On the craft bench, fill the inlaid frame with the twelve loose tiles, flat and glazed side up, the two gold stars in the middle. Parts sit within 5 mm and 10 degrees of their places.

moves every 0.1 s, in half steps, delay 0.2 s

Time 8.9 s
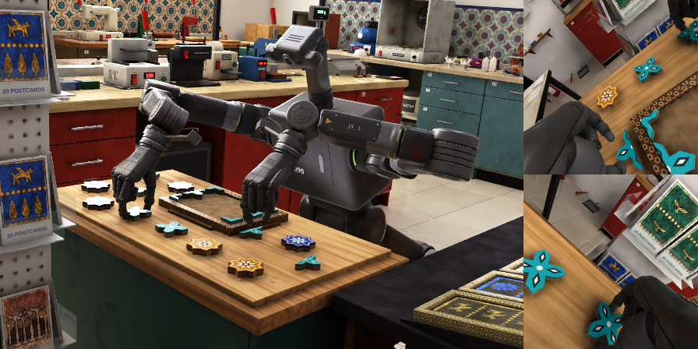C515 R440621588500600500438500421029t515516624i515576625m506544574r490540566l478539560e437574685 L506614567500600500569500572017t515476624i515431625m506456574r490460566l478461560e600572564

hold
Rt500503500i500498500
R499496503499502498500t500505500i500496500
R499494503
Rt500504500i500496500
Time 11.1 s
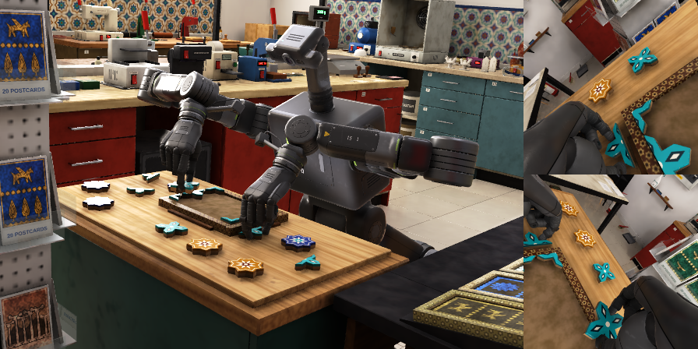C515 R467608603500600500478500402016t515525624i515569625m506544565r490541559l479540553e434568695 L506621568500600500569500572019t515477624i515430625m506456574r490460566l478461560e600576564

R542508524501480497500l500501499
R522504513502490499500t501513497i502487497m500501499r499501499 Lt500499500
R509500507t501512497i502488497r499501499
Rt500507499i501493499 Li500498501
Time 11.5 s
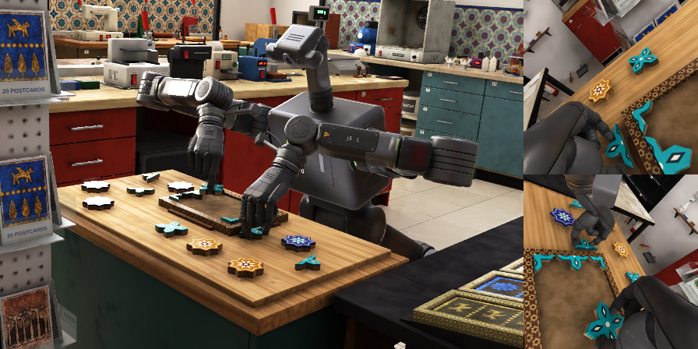C515 R480611610500600500499500400016t515526624i515569625m506545563r490542556l478542551e432571697 L506621567500600500569500573019t515477624i515431625m506456574r490460566l478461560e600576564

Rm500500501r500501500
hold
R499500503r500500501l501500501 Lt500497500i500501500
R499506503499498498500 L500496504t500495500i500505500
R498514501e498504504 L500492504
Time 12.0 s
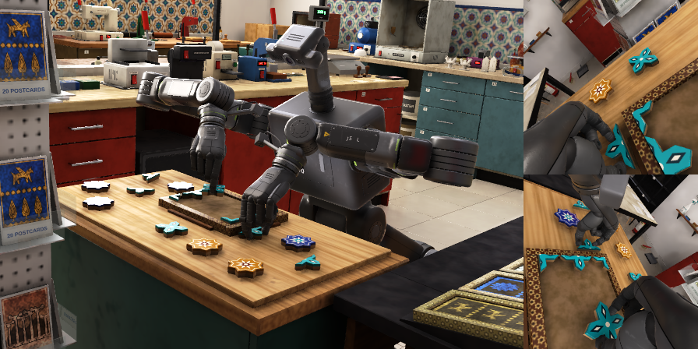C515 R480611610500600500499500400017t515525625i515569626m506545563r490543556l478542551e432571697 L506621567500600499569500573017t515476624i515431625m506457574r490460566l478461560e600576564

R498520501500498500500 Lt500496500i500505500
R501522502t500505499i501494499 Lt500496500i500505500
R502522503t500502500i500498500 Li501505500
R501514502t500499500i500501500 Lt500496500i501506500
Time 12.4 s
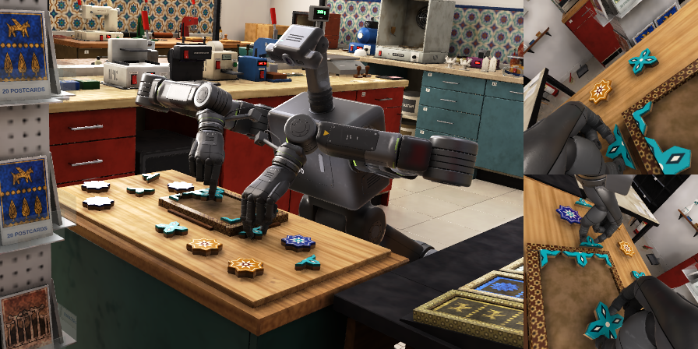C515 R480615610500600500500500400017t515525625i515569626m506545564r490542557l479542552e432573698 L506620568500600500569500572009t515471624i515437626m506457574r490460566l478461560e600575564

R499506503t500499500i500501500 Lt500497499i500504499r500500499
Rt500498500i500502500 Lt501491497i501509496m500500498r500500498l501499498
R501500502t500497500i500503500 Lt501485495i502514494m500500497r500500497
Rt500494500i500506500m500500502r500499501l500499501 L499496503t501484495i502514495m500500497r500500497l501499497
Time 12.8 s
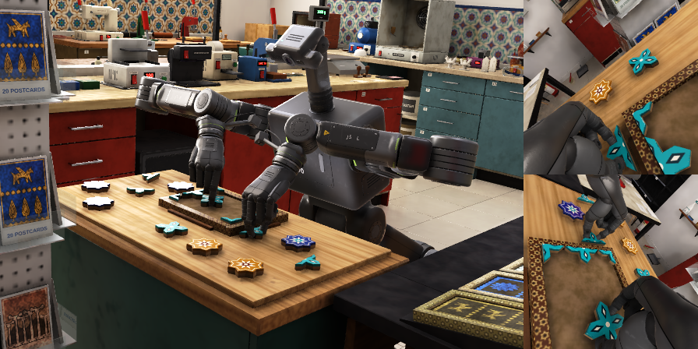C515 R480617610501600500500500400019t515523625i514571626m506545564r490542557l479542552e432574698 L506620568500600500569500572007t515470624i516439626m506457574r490460566l478461560e600575564

R501496502t500494500m500499505r500500502l500498504 L499488503m500500497r500500497
R499492503m500499507r500498506l500499503 L499476503m500500497r500500497l500500498
R499484503t500499500m500499507l500499503 L501454509500508500500m500500497r500500497l500500498
R498474504m500500505r500500504l500500503 L499436517500518500500i503515495m500500497r500500497l500500498
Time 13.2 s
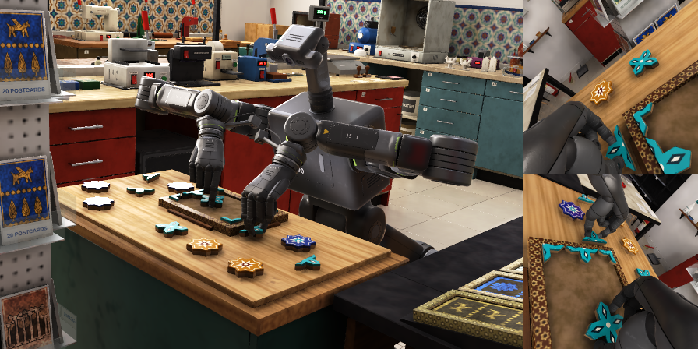C515 R480617610500600500500500400027t515518625i514576626m506544567r490542559l478540554e432574698 L506619568500600500569500573006t515469624i516439625m506456570r490460562l479460556e600575564

R491458508500508500500i500499500m500500503r500500502 L498442532500534500500
R478448511500522500500t500504500i500495500m500500502r500500503l501499503e502490503 L495460547500550500500m500500497r500499497l500499498e512492504
R459458517500542500500t500506500i500493500e504468519 L494478557500562500500e512500500
R438480525500560500500i500494500e505460527 L492492561500570500500t502486496i501514495m500500497l500499498e505508497
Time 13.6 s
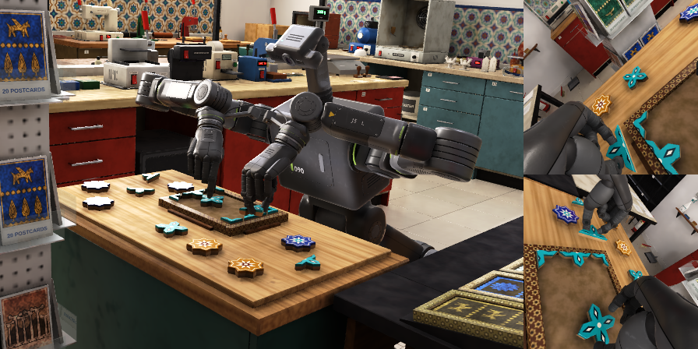C515 R478611611500600500496500400027t515517625i515577626m506544573r490541564l478540558e432571698 L506608572500600500581500558006t515469624i517440625m506456567r490460559l479460554e601572564

R424490529500574500500t501504499i501495499e504468526 L493498562501574502500
R417498533500580500500t501509498i501490498m500500498r500500498l500501499 L494500564501574502500t503485496m500499498r500499499l500499498
R415500532501584502500t500501500i500499500m500500501r500499500l500500501 L494500564500572500500
R415504532501584502500m500500501r500500501l500500501 L492502565502572499500
